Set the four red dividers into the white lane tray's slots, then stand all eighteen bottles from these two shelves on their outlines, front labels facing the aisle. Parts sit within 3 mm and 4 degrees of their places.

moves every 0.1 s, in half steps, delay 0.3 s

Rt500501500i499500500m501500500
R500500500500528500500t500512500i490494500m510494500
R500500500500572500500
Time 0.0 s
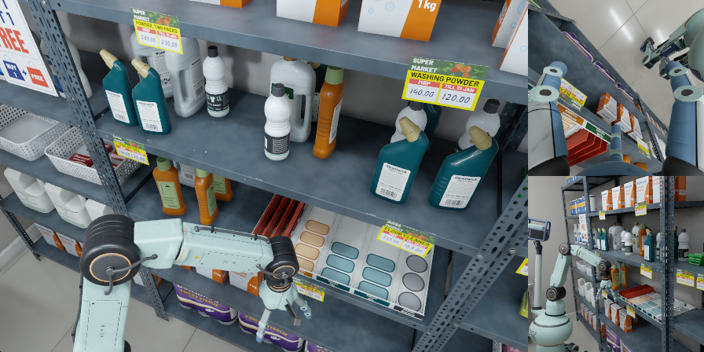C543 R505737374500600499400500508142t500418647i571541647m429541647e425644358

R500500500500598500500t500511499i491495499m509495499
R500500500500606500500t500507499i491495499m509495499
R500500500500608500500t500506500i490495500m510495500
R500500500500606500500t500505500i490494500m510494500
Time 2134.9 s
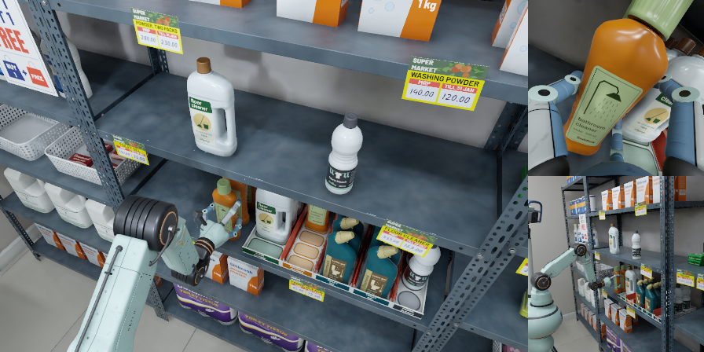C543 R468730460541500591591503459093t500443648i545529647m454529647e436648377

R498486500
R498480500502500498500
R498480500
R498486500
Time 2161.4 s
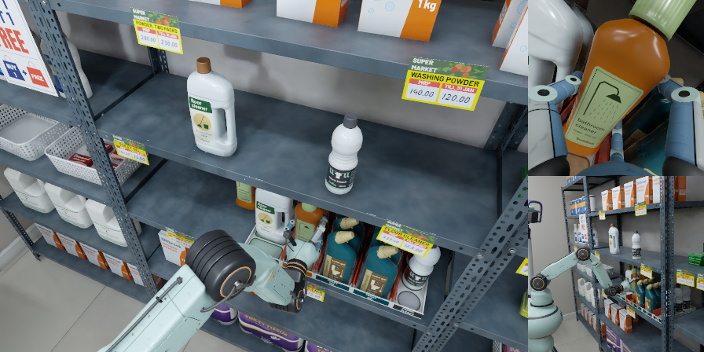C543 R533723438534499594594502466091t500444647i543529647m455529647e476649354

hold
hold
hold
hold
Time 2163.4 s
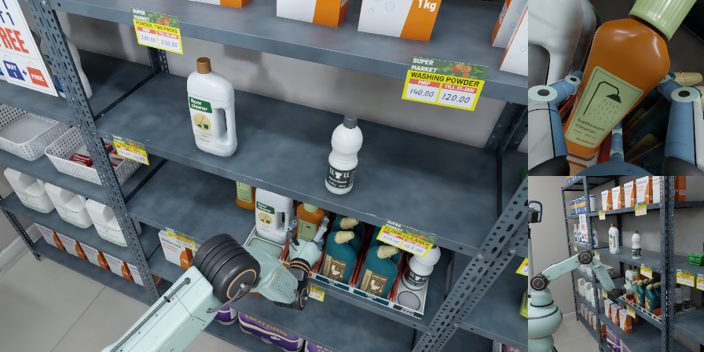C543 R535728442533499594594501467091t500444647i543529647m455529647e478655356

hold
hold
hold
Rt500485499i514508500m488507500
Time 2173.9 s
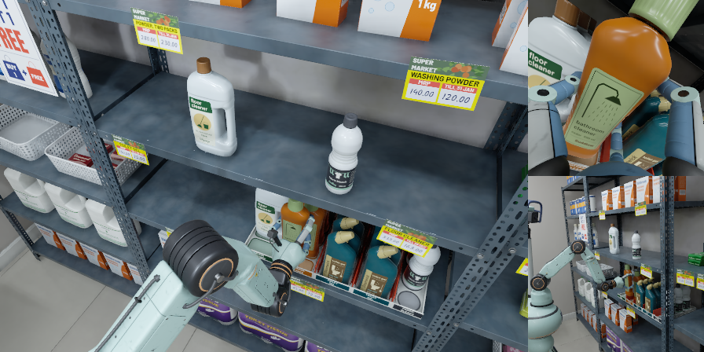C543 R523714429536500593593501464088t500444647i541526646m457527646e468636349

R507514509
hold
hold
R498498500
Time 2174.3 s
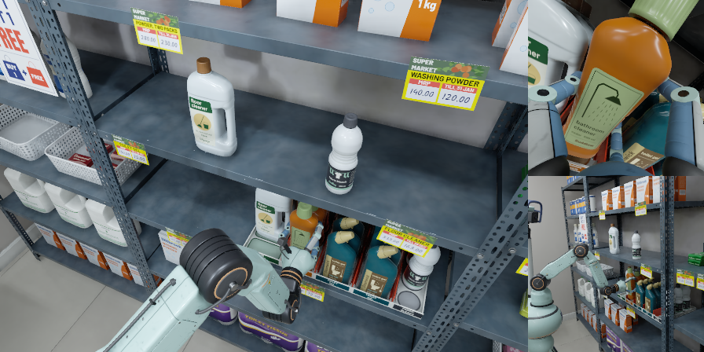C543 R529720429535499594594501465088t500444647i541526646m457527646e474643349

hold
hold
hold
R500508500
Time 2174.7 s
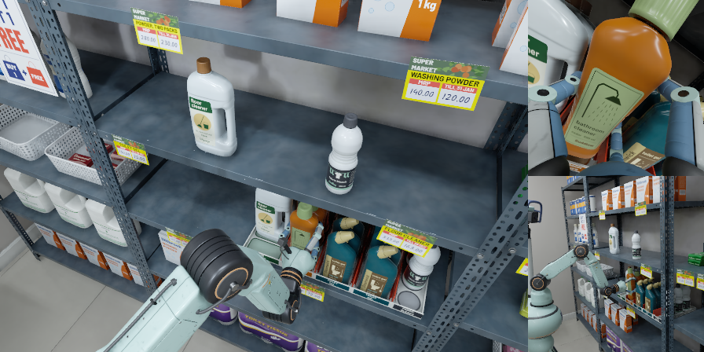C543 R529720429535499594594501465088t500444647i541526646m457527646e475643350

R502518502
R502524502498498502500
R502522502
R502520502
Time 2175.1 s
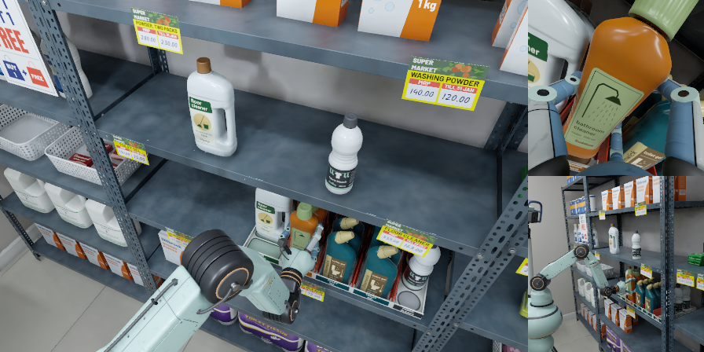C543 R529722429535499594594501465088t500444647i541526646m457527646e475644350

R500518502
R500510502
R500502500500500500500
hold
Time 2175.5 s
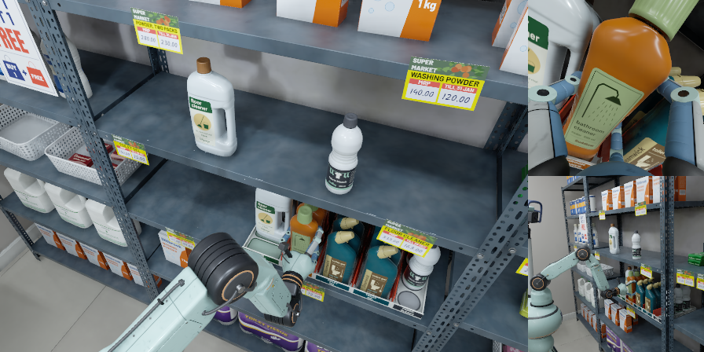C543 R529727430534500594594501466088t500444647i541526646m457527646e477648351

hold
hold
hold
hold
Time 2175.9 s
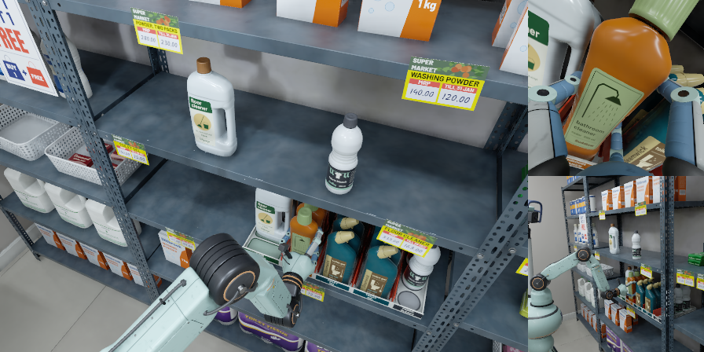C543 R529728430534500594594501466088t500444647i541527646m457527646e477650352

R500498498
R502500498
R502502498
hold
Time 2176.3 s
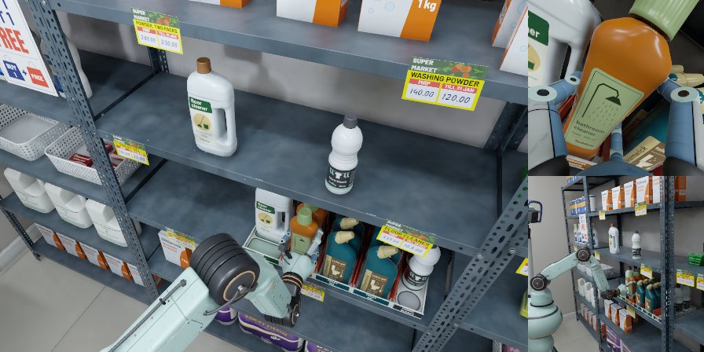C543 R529728430534500594594501466088t500444647i541527646m456527646e477650352

hold
R500498500
hold
hold
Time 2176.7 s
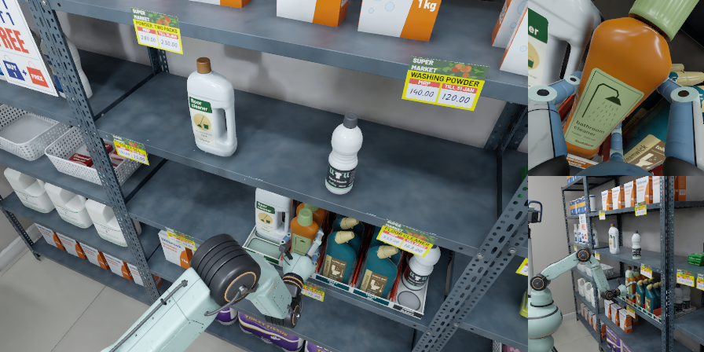C543 R530729430534500594594501466088t500444647i541527646m456527646e478650352

Rt500492500i509505500m491505500
Rt500483499i518511499m484509499
Rt500479497i520511498m480511497
Rt500482496i521510496m482510496
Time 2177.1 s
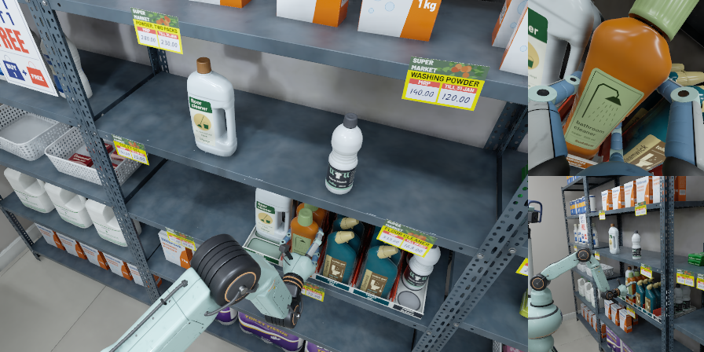C543 R530729430534500594594501466088t500444647i541527646m456527646e478650352

R498504500500500500500t500491499i511505499m492505500
Rt500501501i503500501m499500502
Rt500506502i498497502m503497502
Rt500507502m504497502
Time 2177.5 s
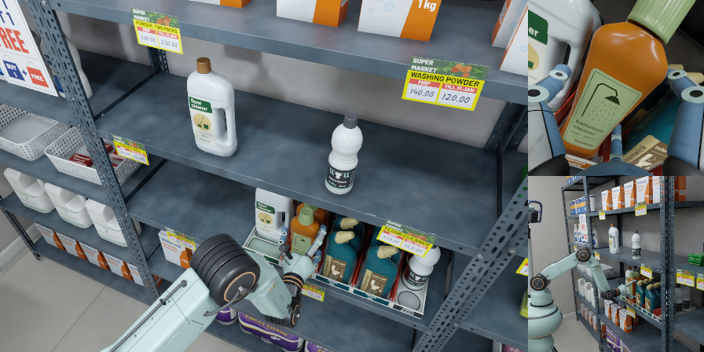C543 R530728430534500594594501466134t500422644i562538644m436538644e478650352

Ri498497501
hold
Rt500501500
hold
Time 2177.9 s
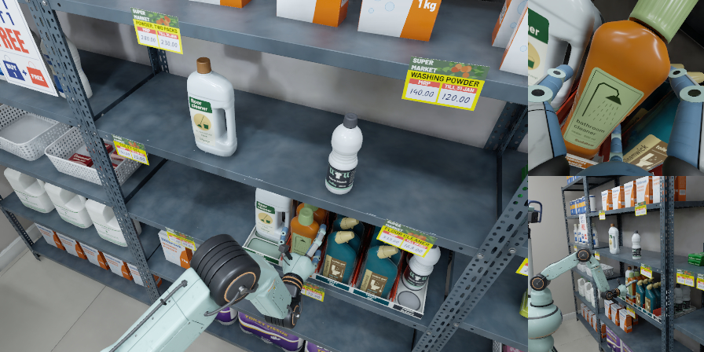C543 R529729430534500594594501466129t500427647i563537646m438536646e478650352

hold
hold
hold
hold
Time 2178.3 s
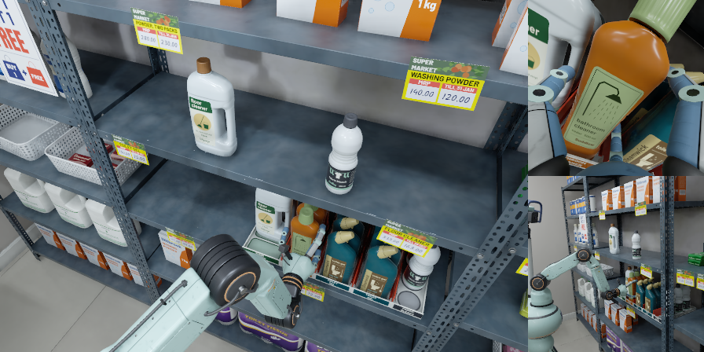C543 R529729430534500594594501466126t500429647i562536646m439536647e478650352

hold
hold
hold
hold
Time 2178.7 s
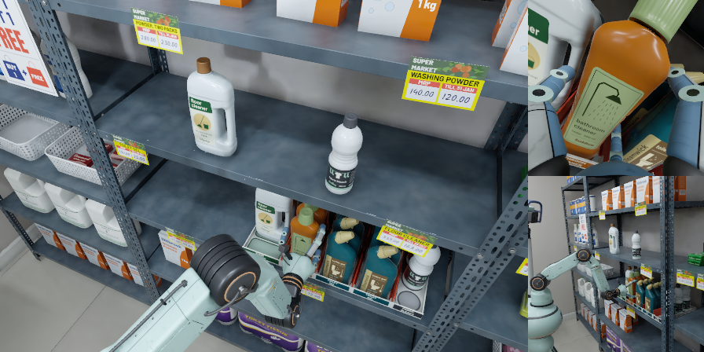C543 R529729430534500594594501466126t500429647i562535646m439536647e478650352

hold
hold
hold
R498496482
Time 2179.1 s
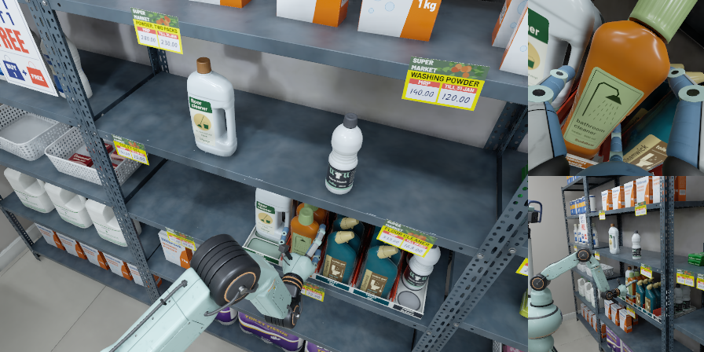C543 R529729430534500594594501466126t500429647i562535646m439536647e478650352

R494492461
R488492446
R480492442
R478472445
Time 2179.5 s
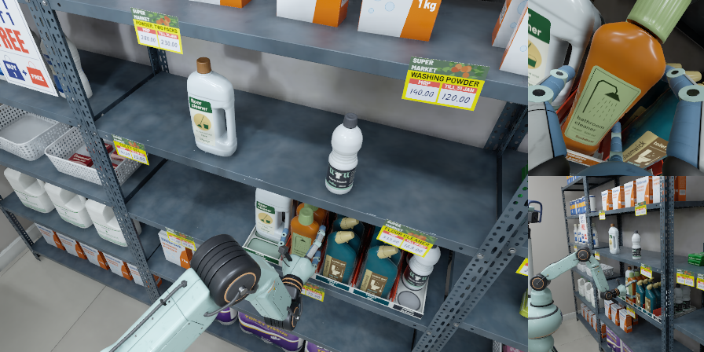C543 R529728427534500594594501466126t500429647i562535646m439536647e478650351

R477448451
R478426459500502498500
R480408466
R481402472500502500500
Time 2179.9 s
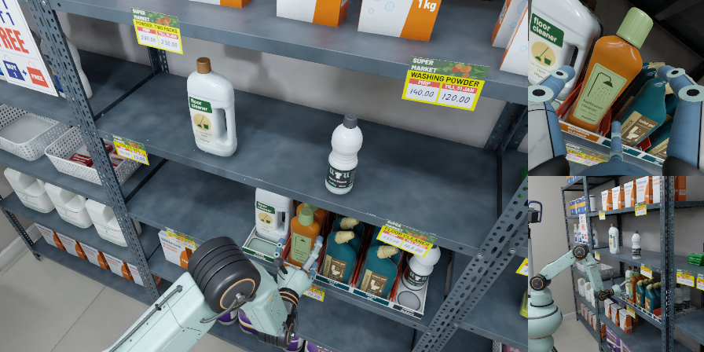C543 R525725416535500594594501465126t500429647i562535646m439536647e478643345

R483400476500502500500
R482400478500504500500
R482400478
R482398480500502500500
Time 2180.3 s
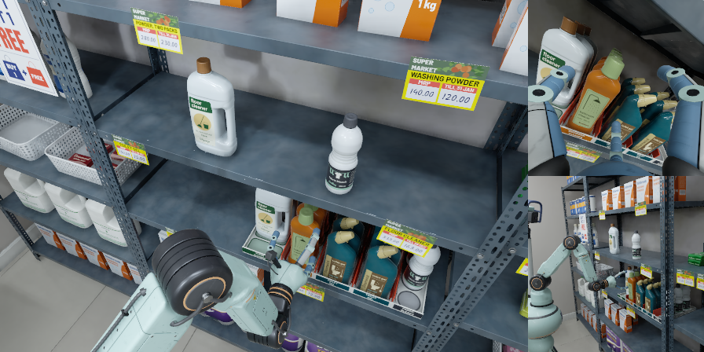C543 R520704407536500593593500464126t500429647i562535646m439536647e468627336

R482398480500502500500
R484400478500504500500
R484398478
R482398480500502498500
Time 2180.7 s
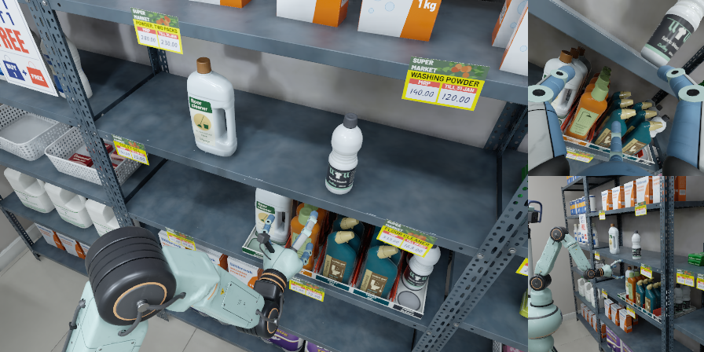C543 R516681403539500592592500461126t500429647i562535646m439536647e450611325

R482398478500504498500
R482404478500504500500
R482410480
R486432484500502500500
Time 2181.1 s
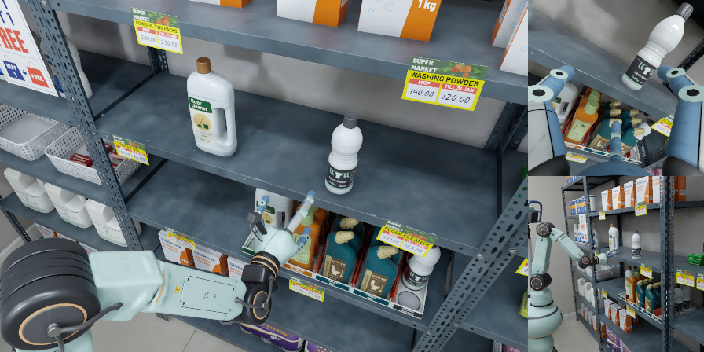C543 R512659398541500591591499459126t500429647i562535646m439536647e431603313

R491454491
R496476496500502500500
hold
hold
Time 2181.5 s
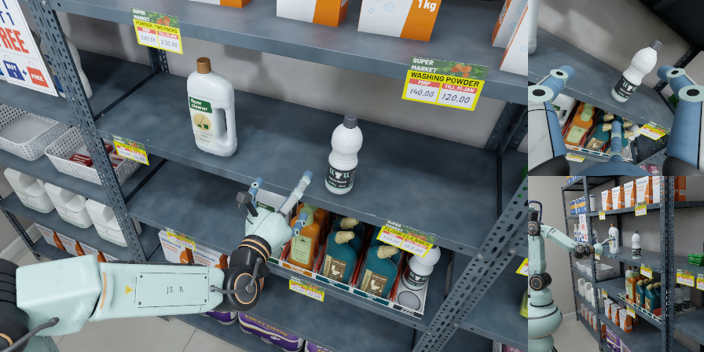C543 R509642393543500590590499457126t500429647i562535646m439536647e414600305

hold
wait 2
B501495500
B504488500
B506480501
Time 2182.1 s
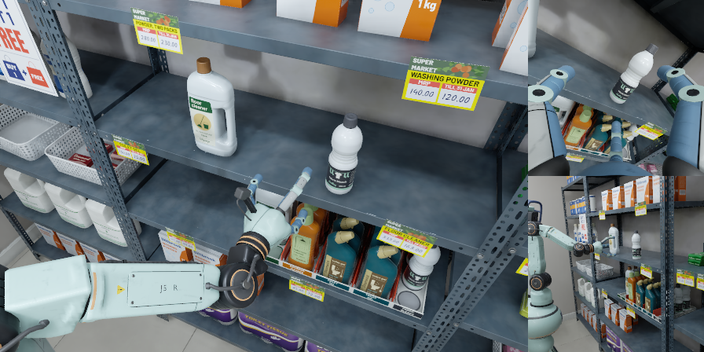C543 R509640393544501590590499456126t500429647i562535646m439536647e412600303

B508474501
B509471501
R500500500 B509470501
B508472501
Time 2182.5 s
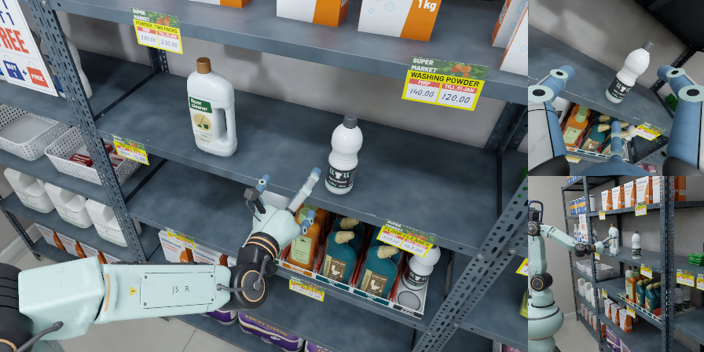C543 R515640393544500590590499456126t500429647i562535646m439536647e417600303

B507476501
B505483501
B503492500
hold
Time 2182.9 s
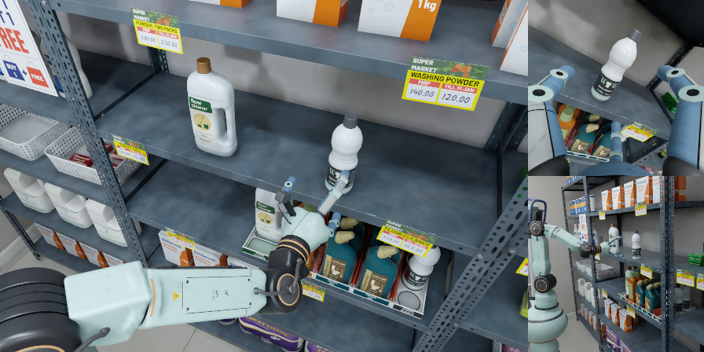C543 R528640391543501590590499457126t500429647i562535646m439536647e430600301

hold
hold
hold
hold
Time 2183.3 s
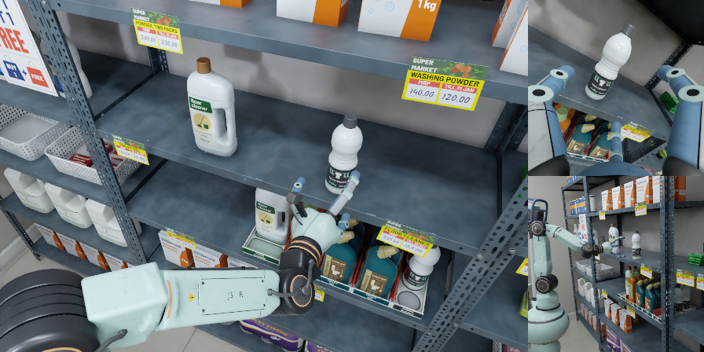C543 R531640391543501590590499457126t500429647i562535646m439536647e435600300

hold
hold
hold
R502500502i498499501
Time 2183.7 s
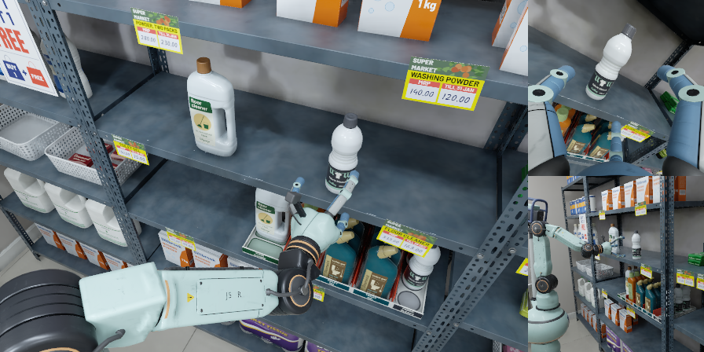C543 R531640391543501590590499457126t500429647i562535646m439536647e435600300

R508500519t500504500i495497501m503498500
R516500534
R520500538t500504500i496498500m503498500
R516500534t500503500i497499500m503498500
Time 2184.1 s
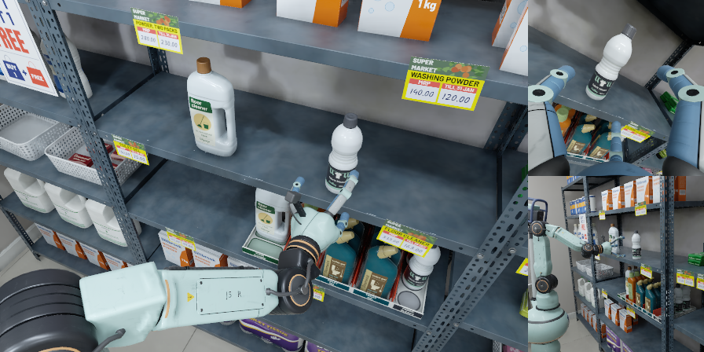C543 R531640391543500590590499457125t500429647i561535647m439536647e435600301

R508500519m503498500
Rt500498500i499500500m501499500
Rt500506501i489494501m510494501
Rt500502500i500499500m501499500
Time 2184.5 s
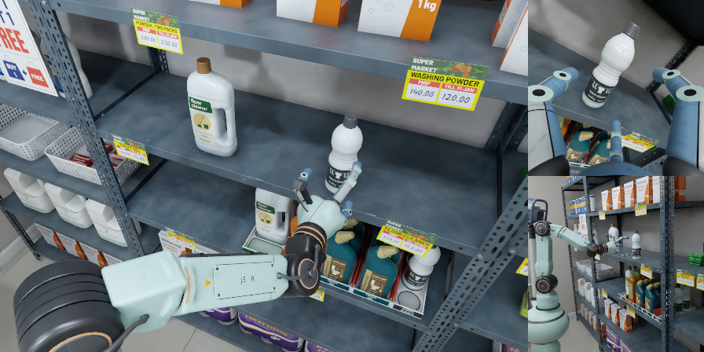C543 R535640399543501590590499457116t500433647i557533647m442534647e441600304

Rt500509500i491494500m510494500
Rt500499499i505503499m496502499
hold
hold
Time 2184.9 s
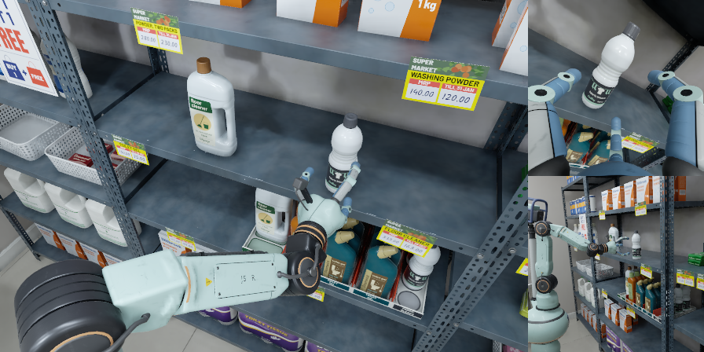C543 R535640399543500590590499457106t500437647i551530648m448530647e441600304

hold
hold
R508500517
R516500536
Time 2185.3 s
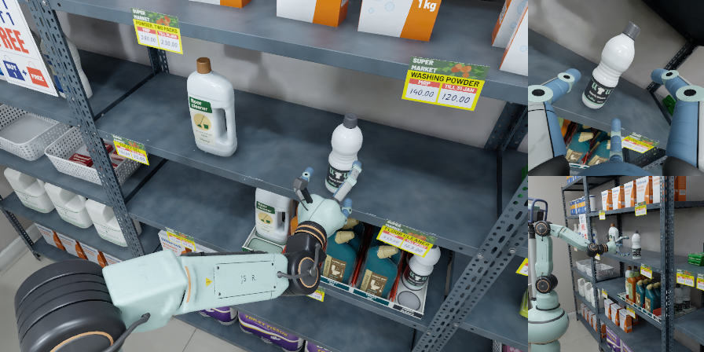C543 R535640399543500590590499457110t500437647i555532647m445531647e441600304

R523502549
R526500553
R525500551
R523500547500502500500
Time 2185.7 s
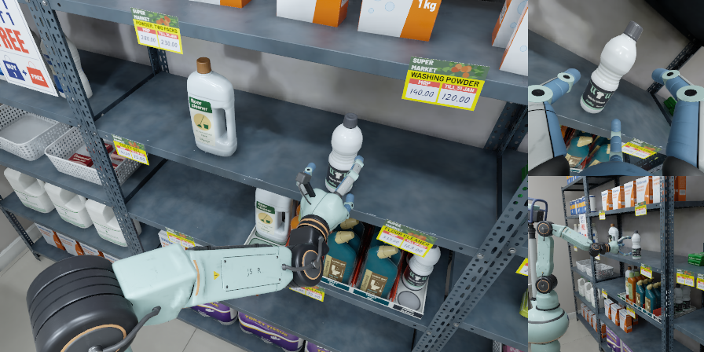C543 R537640404543500590590499457112t500436646i555532647m445532647e444601306

R521498543
R518500540
R516500536
R513500530
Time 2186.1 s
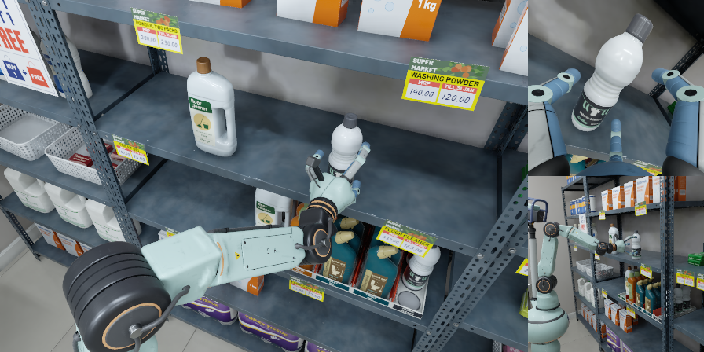C543 R543640415544501590590499456112t500436646i555532647m445532647e452603312

R508500517
hold
hold
hold
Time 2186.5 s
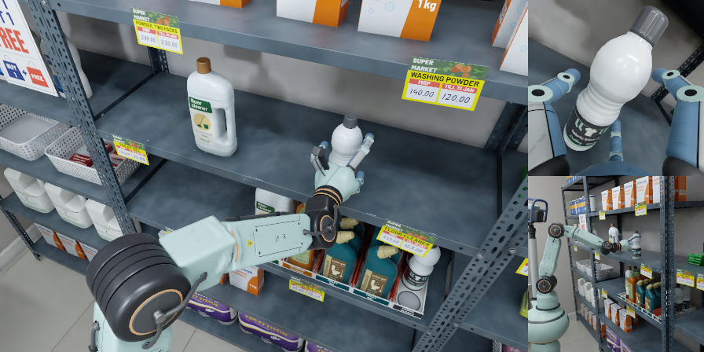C543 R546640423544501590590499456112t500436646i555532647m445532647e457604317

Rt500513500i492495500m508495500
Rt500529500i481489500m519489500
Rt500528500m519489500
Rt500519500i487493500
Rt500528495i488491499m513490499
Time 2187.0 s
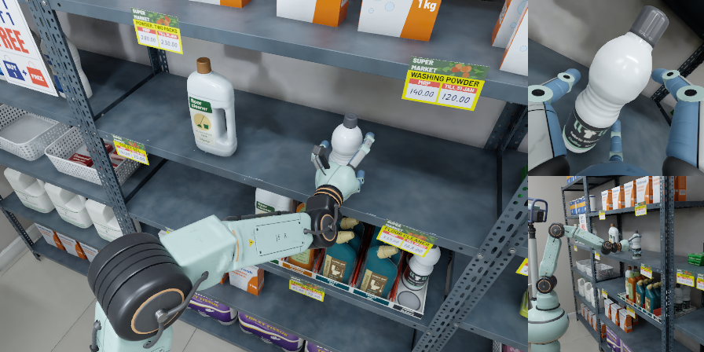C543 R546639423544500590590499456108t500439647i554532647m446531647e457605317

Rt500530492i486488498m515488498
Rt500532491i488488498m514488498
Rt500532490i489487499m512487499
Rt500531489i490486499m511486499
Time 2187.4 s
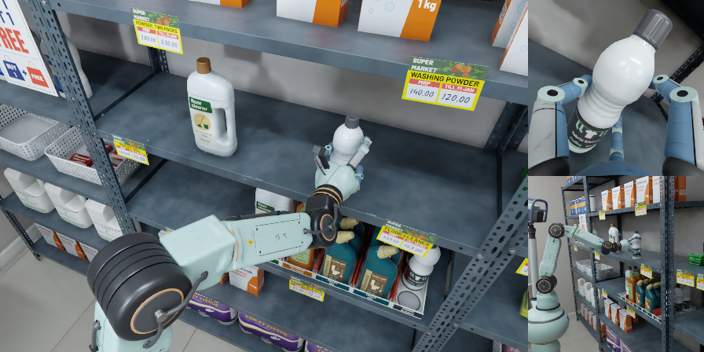C543 R546639423544500590590499456078t500457649i541527647m459527647e457605317

Rt500531489i491486499m510486499
hold
hold
R500498500
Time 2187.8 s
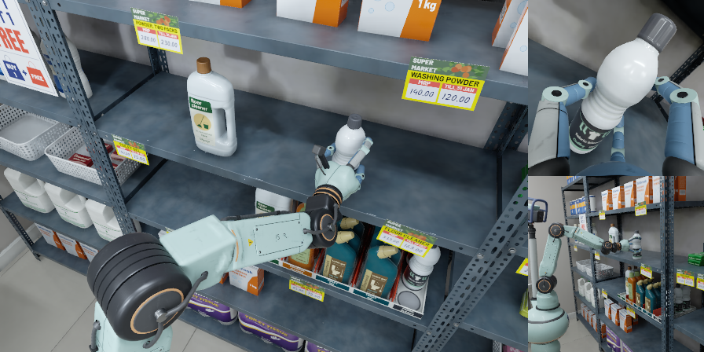C543 R546639423544500590590499456076t500463648i541530647m460530647e457605317

R500494500500500498500
R498488500500500496500
R496480498500500496500
R492472497501500494500
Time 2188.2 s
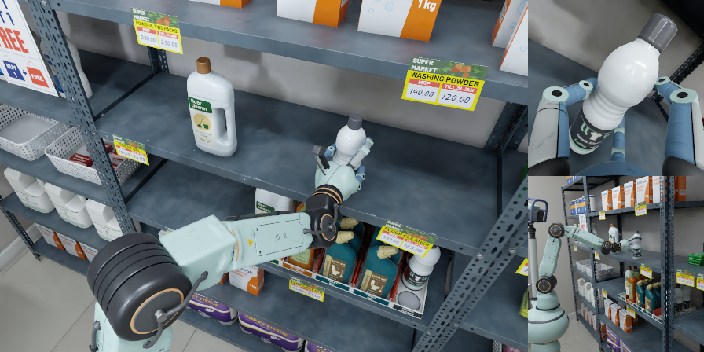C543 R546639423544501590590499456076t500464648i541531647m460531647e457605317

R492470499501500494500
R496478500
R498490500
hold
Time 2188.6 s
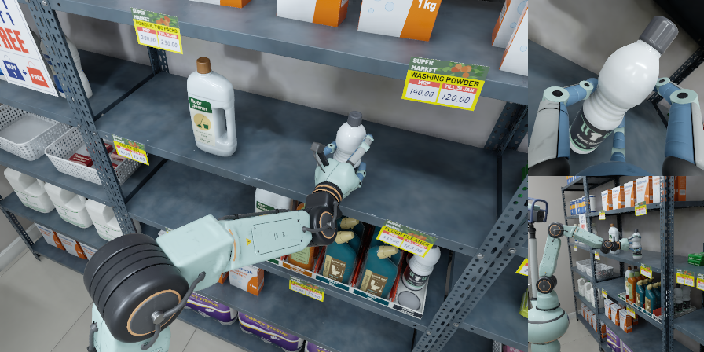C543 R546636423544499590590496456076t500464648i540532647m459531648e456604316

hold
hold
R503498476
R506500448
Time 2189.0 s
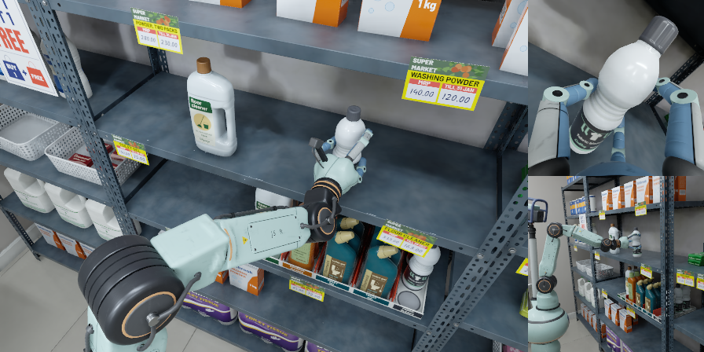C543 R545634423544499590590495456076t500464648i540532647m459531648e455604316

R509500420
R510502405
R512510407
R515520415
